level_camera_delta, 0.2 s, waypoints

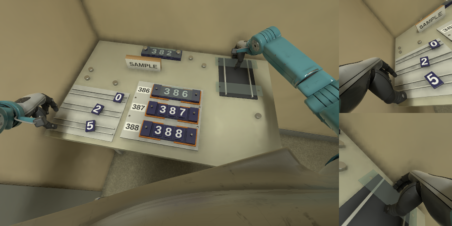R 315 535 564, 0 100 1, 11 -1 99, 49, tips 15 14 124, 21 78 125, 4 78 125. L -381 458 231, 0 100 0, 26 0 -97, 32, tips 15 -14 124, 15 -79 125, 7 -43 74. Base. Camera 556, 0 88 47, 100 0 0

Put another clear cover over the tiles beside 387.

R500491500500500500485t501513498i499490499m500494499 L500500500500500500501t500500500i500500500m500500500 B500500500
